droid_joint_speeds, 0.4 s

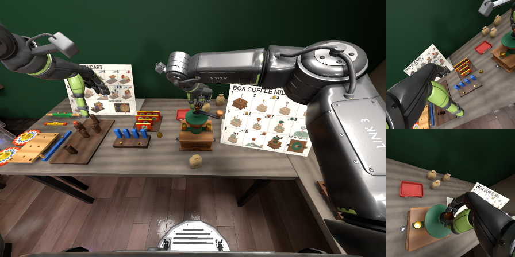R joints 110 6 -104 81 -103 94 -71, 545 -11 222, 0 -1 -100, 81 -59 0, 16, tips 17 30 124, 24 61 124, 5 62 125, -10 40 58, -21 40 53. L joints 99 69 -63 118 82 -95 46, 431 299 328, 0 0 -100, -100 0 0, 96, tips 15 12 123, 21 -106 124, 4 -106 125, -13 -107 122, -28 -104 102. Torso joints 369. Base. Head 0 47. Camera 103 3 558, 69 0 -73, 0 -100 0

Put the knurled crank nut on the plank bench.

[-0.15, 0.67, 0.21, 0.49, -0.11, -1.11, -1.90, 0.99, 0.000, 0.000, 0.000, 0.000, 0.000, 0.000, 0.000, 0.000, 0.000, -0.002, 0.003, -0.003, -0.001, 0.002, -0.002, 0.00, 0.01, 0.00, 0.00, 0.00, 0.01, 0.00, 0.00, 0.000, 0.000, 0.000, 0.000, 0.000, 0.000, 0.000, 0.000, 0.000, 0.000, 0.000, 0.000, 0.000, 0.000, 0.000, 0.001, 0.000, 0.000, 0.000, 0.00, 0.00]
